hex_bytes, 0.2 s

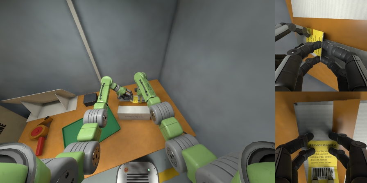R 32 676 520, 4 100 2, 0 2 -100, 30, tips 19 -23 147, 18 23 147, -18 24 145, -18 -21 145. L -63 656 518, 67 74 0, -74 67 0, 0, tips 18 7 146, 18 -5 146, -18 -7 146, -18 5 146. Base. Head 0 48. Camera 815, 0 74 67, 100 0 0

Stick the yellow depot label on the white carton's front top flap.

7FE7FB804800800800C338008008008008008008008008008007F380F7F58027FF800800800FFF800800800800800800800800800800800800800800800800800
